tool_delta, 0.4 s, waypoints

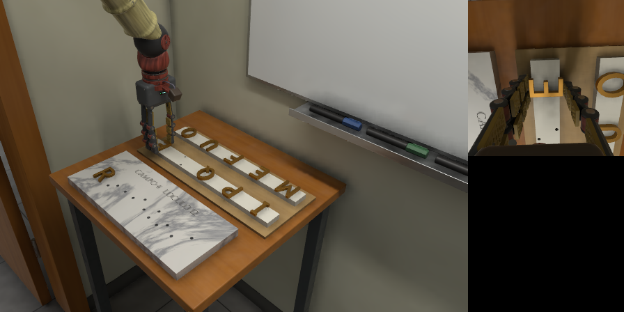R -184 589 939, 0 100 0, 69 0 72, 49. Camera 633, 1 56 83, 100 -2 0

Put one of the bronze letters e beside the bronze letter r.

R497493474501500499486
